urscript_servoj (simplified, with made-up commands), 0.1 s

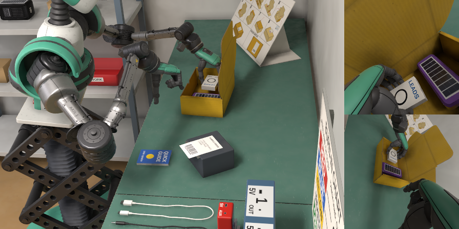R joints 61 52 -46 140 58 -84 25, 405 -81 163, 10 -8 -99, 70 71 1, 71, tips 15 -12 123, 15 105 124, 6 43 74, -10 40 66, -21 39 60. L joints 41 47 -33 110 46 -70 23, 552 185 55, 0 -8 -100, -96 29 -2, 49, tips 15 -13 124, 21 -76 125, 5 -77 125, -12 -77 121, -28 -73 109. Torso joints 202. Base. Camera 525 -1534 982, -7 85 -53, 100 3 -8
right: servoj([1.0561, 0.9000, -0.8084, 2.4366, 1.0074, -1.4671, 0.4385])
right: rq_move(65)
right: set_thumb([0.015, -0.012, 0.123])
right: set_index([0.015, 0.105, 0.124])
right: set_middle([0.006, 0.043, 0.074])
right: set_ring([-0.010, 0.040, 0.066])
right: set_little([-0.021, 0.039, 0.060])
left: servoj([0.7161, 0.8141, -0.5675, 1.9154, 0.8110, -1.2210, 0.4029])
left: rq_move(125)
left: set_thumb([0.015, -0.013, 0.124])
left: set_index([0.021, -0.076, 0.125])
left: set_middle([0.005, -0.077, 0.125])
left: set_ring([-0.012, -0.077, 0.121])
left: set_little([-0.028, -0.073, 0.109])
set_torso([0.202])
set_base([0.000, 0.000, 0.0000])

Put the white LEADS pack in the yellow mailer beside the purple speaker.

right: set_thumb([0.015, -0.012, 0.124])
left: servoj([0.6662, 0.8074, -0.5842, 1.8869, 0.7723, -1.1513, 0.3954])
left: rq_move(164)
left: set_thumb([0.016, -0.037, 0.120])
left: set_index([0.021, -0.063, 0.123])
left: set_middle([0.004, -0.070, 0.123])
left: set_ring([-0.012, -0.074, 0.122])
set_base([0.000, 0.000, 0.0001])
